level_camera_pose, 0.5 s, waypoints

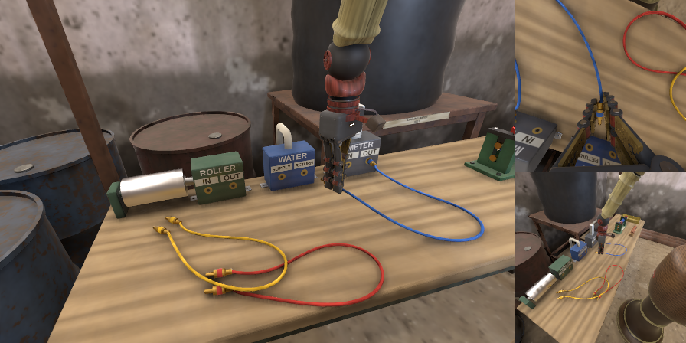R 170 331 543, 0 100 0, -80 0 -61, 11. Base. Camera 1260, -3 47 88, 100 7 0
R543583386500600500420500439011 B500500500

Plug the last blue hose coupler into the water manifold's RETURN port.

R534588399500600500405500469000
